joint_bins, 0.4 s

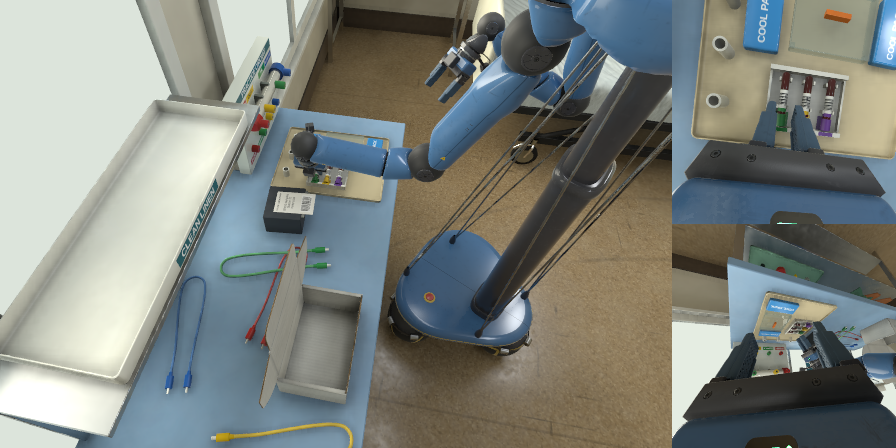R joints -11 -17 140 27 -97 -39, 359 -62 1057, 30 51 -80, -86 51 0, 78. L joints 26 15 79 27 -92 93, 534 323 897, 22 -40 -89, -88 -47 -1, 23. Torso joints 786. Base. Camera -78 983 1860, 36 -45 -81, -78 -63 1

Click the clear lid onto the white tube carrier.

128 128 128 128 128 128 211 110 130 134 114 117 96 68 128 128 128 128
